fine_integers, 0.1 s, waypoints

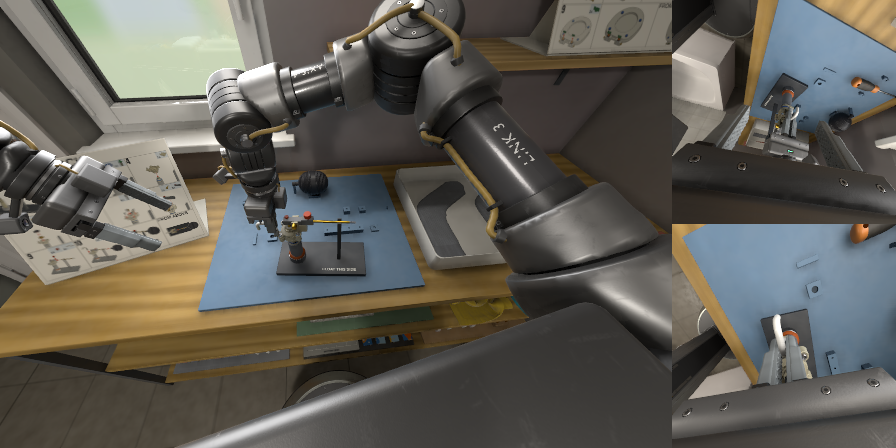R 502 31 984, 2 4 -100, 96 -28 1, 7. L 460 212 1101, 0 -56 -83, 100 0 0, 87. Base. Head -16 50. Camera 124 -21 1401, 62 -18 -76, -28 -96 0
50211,3136,98359,-25012,-18711,-603,694,46033,21173,110097,18794,18868,-5731,8663,0,0,0,-2800,8651

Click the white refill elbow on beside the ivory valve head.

50173,2603,98516,-24635,-18432,-1475,1,46069,21106,110039,18870,18813,-5755,8663,-2,3,2,-2701,8651
